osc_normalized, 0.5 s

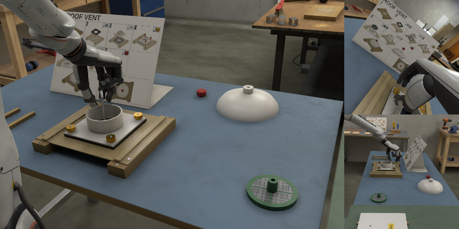R 637 290 86, 5 -1 -100, 100 2 5, 35, tips 21 38 177, 34 94 178, 9 95 178, -14 58 94, -30 56 84. Base. Camera -95 -347 526, 78 42 -47, 46 -89 -4

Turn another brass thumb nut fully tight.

[-0.008, 0.007, -0.077, 0.018, 0.001, -0.001, 0.49, 0.000, 0.000, 0.000, 0.000, 0.000, 0.000, 0.000, 0.000, 0.000, 0.000, 0.000, 0.000, 0.000, 0.000, 0.000, 0.000, 0.000, 0.000]
